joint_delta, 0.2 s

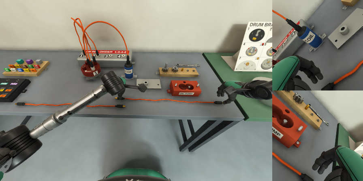R joints -8 58 10 116 41 -65 19, 456 -415 61, 3 -12 -99, 100 -3 4, 30, tips 15 24 124, 24 69 126, 6 69 125, -10 40 66, -22 39 60. L joints 36 31 -51 117 10 -93 50, 471 94 56, 4 13 -99, -100 2 -4, 29, tips 14 -25 124, 24 -69 125, 6 -69 125, -10 -40 66, -22 -39 59. Torso joints 305. Base. Camera 109 2 499, 66 2 -75, 3 -100 0

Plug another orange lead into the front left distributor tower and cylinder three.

R495496499496495508498499t500500500i500500500m500500500r500500500l500500500 L495500497497494507503499t500500500i500500500m500500499r500500500l500500500 B500500500
